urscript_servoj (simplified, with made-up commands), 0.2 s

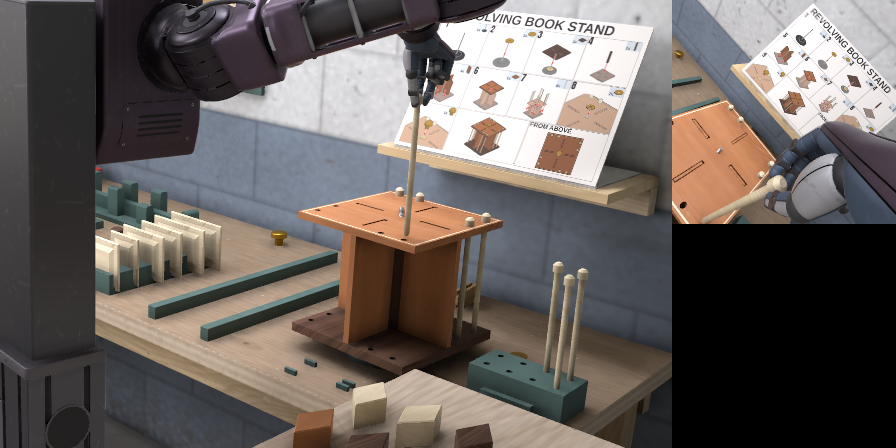R joints 127 55 -115 124 79 -58 56, 473 -138 473, 3 2 -100, 95 31 3, 9, tips 12 28 105, 20 51 105, 5 49 105, -8 36 47, -18 35 43. Torso joints 787. Base. Camera -660 -1161 696, 67 70 -27, 73 -68 6
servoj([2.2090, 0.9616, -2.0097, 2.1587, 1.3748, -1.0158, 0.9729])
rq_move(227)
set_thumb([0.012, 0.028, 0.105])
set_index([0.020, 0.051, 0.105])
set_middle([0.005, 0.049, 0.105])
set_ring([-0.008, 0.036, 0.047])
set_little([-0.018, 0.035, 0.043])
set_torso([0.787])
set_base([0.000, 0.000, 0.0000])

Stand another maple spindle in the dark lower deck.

servoj([2.2156, 0.9722, -2.0062, 2.1938, 1.3652, -1.0285, 0.9989])
rq_move(255)
set_thumb([0.013, 0.036, 0.103])
set_index([0.019, 0.046, 0.103])
set_middle([0.005, 0.046, 0.103])
set_ring([-0.008, 0.035, 0.048])
